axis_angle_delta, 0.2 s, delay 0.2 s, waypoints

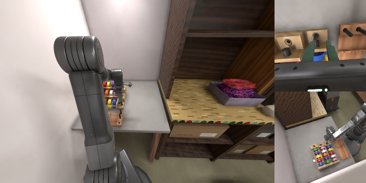R 458 -262 107, 0 0 -100, -81 58 0, 28. Base. Camera -96 -50 619, 66 -45 -60, -56 -83 0

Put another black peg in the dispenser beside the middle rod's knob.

position: -6.9 4.2 2.0; rotation: 0.96 0.26 0.07 0.4
base: 0.1 0.0 0.0
